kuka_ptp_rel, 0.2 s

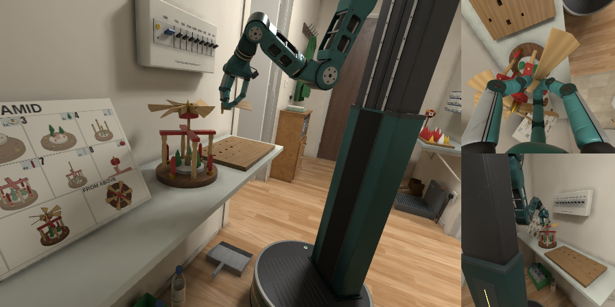R joints -4 9 112 -42 -104 -103, 462 -48 1026, 21 1 -98, -7 100 0, 6, tips 0 -20 152, 6 3 152, -6 4 151. Torso joints 842. Base. Camera 605 722 1112, -20 -92 -32, -98 18 9

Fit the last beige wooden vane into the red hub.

PTP_REL {A1 -0.19, A2 3.90, A3 -4.04, A4 -0.40, A5 -1.06, A6 0.50}
GRIP(0.0)
